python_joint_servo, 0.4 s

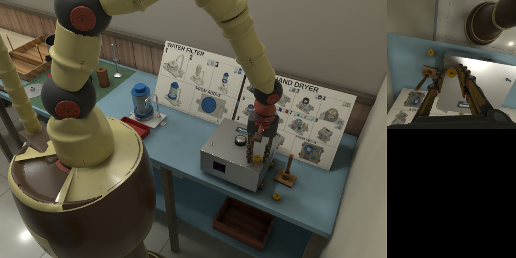R joints 36 22 41 89 2 27 -61, 471 -312 151, 2 0 -100, -41 91 0, 36. Torso joints 426. Base. Camera -236 -666 969, 55 50 -67, 66 -75 -2
arm.servo_j([0.623, 0.384, 0.723, 1.550, 0.028, 0.469, -1.070])
arm.gripper.move(0.036)
torso.move(0.426)
base.move(0.000, 0.000, 0.000)

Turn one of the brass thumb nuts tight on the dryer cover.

arm.servo_j([0.622, 0.382, 0.729, 1.546, 0.027, 0.470, -1.974])
